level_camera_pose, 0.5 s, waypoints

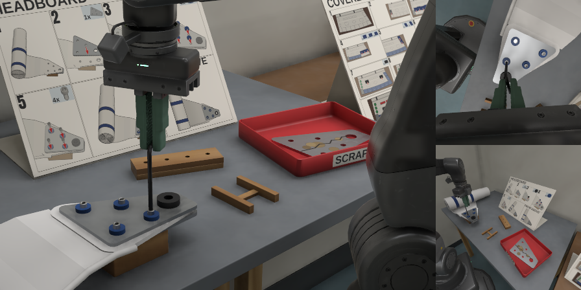R -81 369 858, -1 100 0, -94 -1 33, 7. Base. Camera 530, 0 40 92, 100 -1 0
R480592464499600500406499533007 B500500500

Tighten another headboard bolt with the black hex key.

R479592465499600500400499503000
